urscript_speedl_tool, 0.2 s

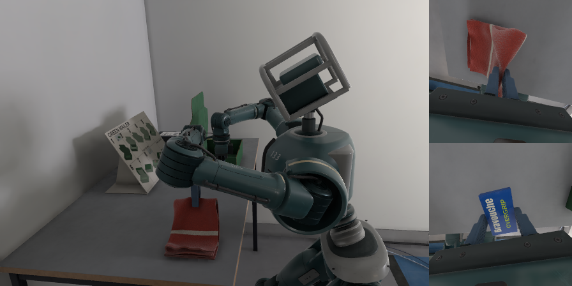R 5 507 1224, -1 100 -1, 5 1 100, 53. L -81 475 916, -2 99 -12, 21 13 97, 9. Base. Camera 600, -2 30 95, 100 5 0

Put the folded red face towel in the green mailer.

speedl(in_tool([0.032, 0.002, -0.077, -0.02, 0.00, -0.99]), a=5) # right
rq_move(146) # right
speedl(in_tool([0.021, -0.119, -0.159, -0.33, -0.02, -0.06]), a=5) # left
rq_move(243) # left
set_base([0.000, 0.000, 0.00])
